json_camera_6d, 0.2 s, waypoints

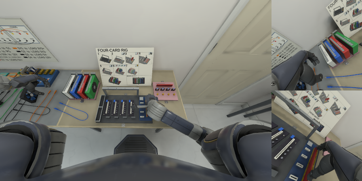R 81 103 628, 0 54 84, 5 -84 54, 93, tips 15 -6 125, 21 100 126, 4 104 126, -12 107 122, -28 104 102. L -531 -7 525, 0 54 84, 0 84 -54, 37, tips 15 -21 124, 24 -73 125, 7 -73 125, -10 -40 66, -22 -39 60. Base. Head 0 57. Camera 646, 0 -54 -84
{"right": {"position": [0.081, 0.103, 0.628], "rotation": [-0.999, -0.044, 0.025, 0.050, -0.840, 0.540], "gripper": 0.093, "thumb": [0.015, -0.006, 0.125], "index": [0.021, 0.100, 0.126], "middle": [0.004, 0.104, 0.126], "ring": [-0.012, 0.107, 0.122], "little": [-0.028, 0.104, 0.102]}, "left": {"position": [-0.531, -0.007, 0.525], "rotation": [1.000, -0.001, 0.005, 0.004, 0.840, -0.543], "gripper": 0.037, "thumb": [0.015, -0.021, 0.124], "index": [0.024, -0.073, 0.125], "middle": [0.007, -0.073, 0.125], "ring": [-0.010, -0.040, 0.066], "little": [-0.022, -0.039, 0.060]}, "base": [0.000, 0.000, 0.000], "head": [-0.001, 0.999]}

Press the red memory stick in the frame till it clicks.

{"right": {"position": [0.083, 0.095, 0.619], "rotation": [-0.999, -0.029, 0.016, 0.033, -0.840, 0.542], "gripper": 0.096, "thumb": [0.014, -0.024, 0.118], "index": [0.021, 0.119, 0.117], "middle": [0.004, 0.118, 0.119], "ring": [-0.012, 0.121, 0.113], "little": [-0.028, 0.115, 0.094]}, "left": {"position": [-0.531, -0.007, 0.526], "rotation": [1.000, -0.001, 0.005, 0.004, 0.840, -0.543], "gripper": 0.037, "thumb": [0.015, -0.021, 0.124], "index": [0.024, -0.073, 0.125], "middle": [0.007, -0.073, 0.125], "ring": [-0.010, -0.040, 0.066], "little": [-0.021, -0.039, 0.060]}, "base": [0.000, 0.000, 0.000], "head": [-0.003, 0.998]}
